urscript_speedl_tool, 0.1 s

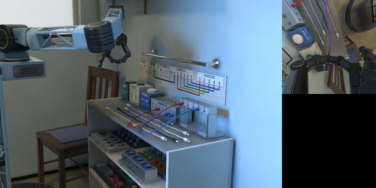R -131 219 1876, 2 99 12, -100 2 -3, 0, tips 0 -11 157, 30 99 173, 0 6 159, -30 102 174. Camera 491, 0 21 98, 100 0 0

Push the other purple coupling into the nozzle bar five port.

speedl(in_tool([0.129, -0.081, -0.186, 0.09, -0.25, 0.40]), a=5)
rq_move(255)
set_thumb([0.000, 0.000, 0.000])
set_index([0.000, -0.025, 0.012])
set_middle([0.000, 0.000, 0.000])
set_ring([0.000, 0.017, -0.020])
